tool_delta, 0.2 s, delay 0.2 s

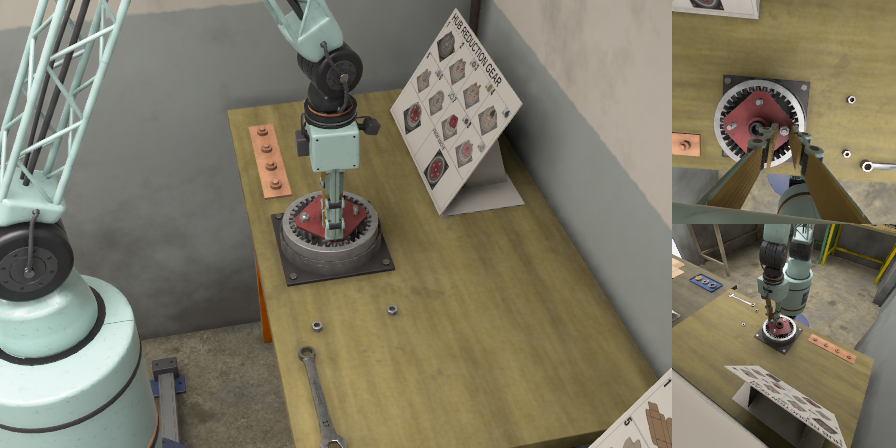R -19 1042 1220, 0 100 0, 15 0 -99, 24. Camera 1938, -1 65 76, 100 1 0

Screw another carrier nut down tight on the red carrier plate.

R498504500500500445507
